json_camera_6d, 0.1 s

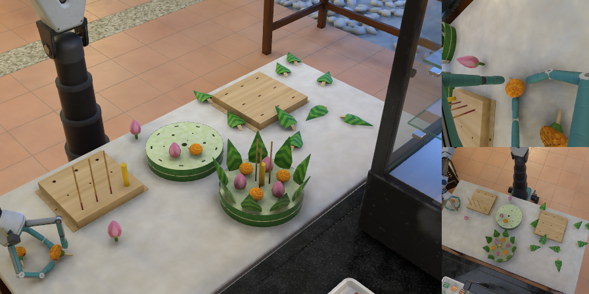R -385 273 1367, 64 53 55, -75 59 30, 48, tips 0 -31 167, 26 15 168, -26 15 168. Base. Camera 1056, -1 -78 -62
{"arm": {"position": [-0.385, 0.273, 1.367], "rotation": [0.163, 0.607, -0.778, -0.749, 0.589, 0.304], "gripper": 0.048, "thumb": [0.000, -0.031, 0.167], "index": [0.026, 0.015, 0.168], "middle": [-0.026, 0.015, 0.168]}, "base": [0.000, 0.000, 0.000]}

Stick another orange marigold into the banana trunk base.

{"arm": {"position": [-0.385, 0.274, 1.367], "rotation": [0.162, 0.606, -0.779, -0.749, 0.589, 0.304], "gripper": 0.045, "thumb": [0.000, -0.028, 0.167], "index": [0.024, 0.014, 0.168], "middle": [-0.024, 0.014, 0.168]}, "base": [0.000, 0.000, 0.000]}
